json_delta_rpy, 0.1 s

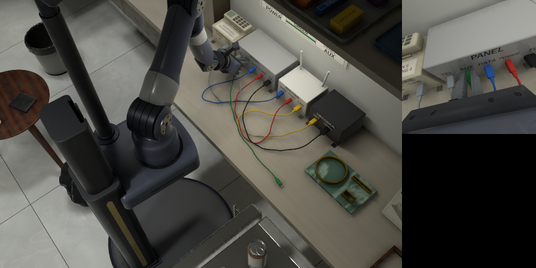R 550 201 54, 77 6 -64, 8 -100 0, 11. Camera -166 -816 1418, 24 51 -83, 84 -54 -9

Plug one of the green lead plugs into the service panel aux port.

{"arm": {"position": {"x": 0.1, "y": 0.0, "z": 0.0}, "grip": 0.23}}
